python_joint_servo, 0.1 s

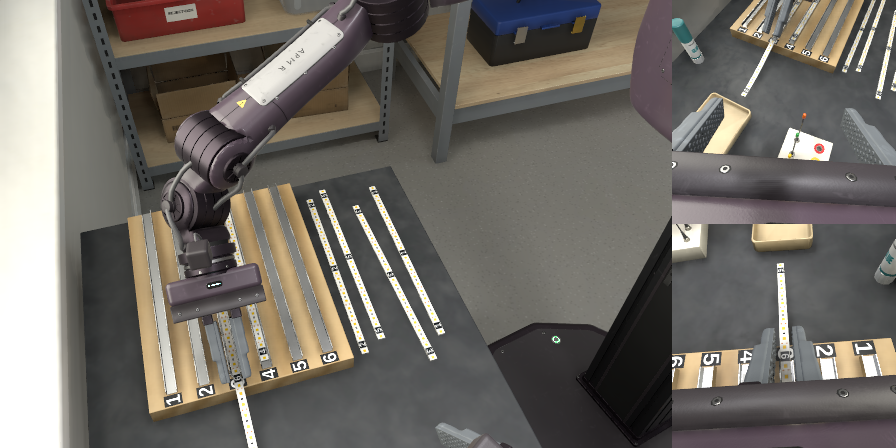R joints 75 23 -101 39 -37 46 -138, 675 -106 56, 14 76 -64, 98 -18 0, 15. L joints 85 54 -98 87 -35 32 -126, 591 133 172, 19 -78 -60, -98 -20 -5, 110. Torso joints 737. Camera 740 304 743, -30 -61 -74, -89 46 -1
right.servo_j([1.305, 0.408, -1.756, 0.680, -0.652, 0.803, -2.404])
right.gripper.move(0.015)
left.servo_j([1.483, 0.949, -1.716, 1.516, -0.603, 0.556, -2.194])
left.gripper.move(0.110)
torso.move(0.737)

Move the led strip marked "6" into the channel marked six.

right.servo_j([1.300, 0.400, -1.760, 0.667, -0.646, 0.808, -2.405])
